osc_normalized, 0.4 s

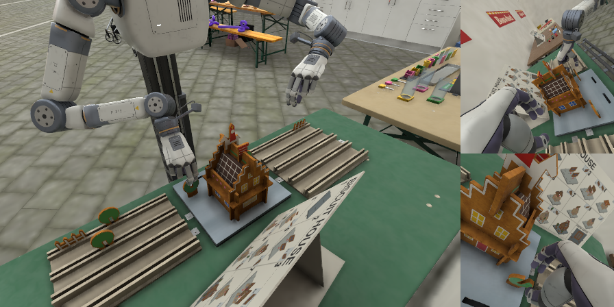R 393 -161 107, -4 -2 -100, 99 -9 -4, 32, tips 15 23 124, 24 70 125, 6 70 125, -10 41 66, -21 39 59. L 477 199 273, 6 -22 -97, -26 94 -23, 31, tips 15 -24 124, 24 -70 125, 7 -70 125, -10 -40 66, -21 -39 60. Base. Camera 914 -356 618, -64 44 -63, 59 81 -4

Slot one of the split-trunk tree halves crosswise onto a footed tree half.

[-0.096, -0.396, 0.045, -0.387, 0.006, 0.044, 0.33, 0.000, 0.000, 0.000, 0.000, 0.000, 0.000, 0.000, 0.000, 0.000, 0.000, 0.000, 0.000, 0.000, 0.000, 0.000, 0.000, 0.000, 0.000, 0.000, 0.000, 0.000, 0.35, 0.000, 0.000, 0.000, 0.000, 0.000, 0.000, 0.000, 0.000, 0.000, 0.000, 0.000, 0.000, 0.000, 0.000, 0.000, 0.000, 0.000, 0.000]
